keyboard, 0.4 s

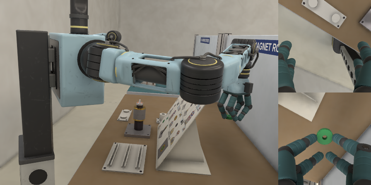R 328 250 772, 1 100 0, 91 -1 42, 25, tips 19 -20 130, 19 21 131, -19 9 128, -19 -10 127. L -132 238 1310, 0 100 0, 43 0 -90, 112, tips 19 66 131, 19 -66 131, -19 -66 131, -19 66 131. Base. Camera 1314, 1 23 97, 100 -5 0

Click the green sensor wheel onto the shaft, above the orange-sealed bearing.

R> a26 r75 w29 q3 x14
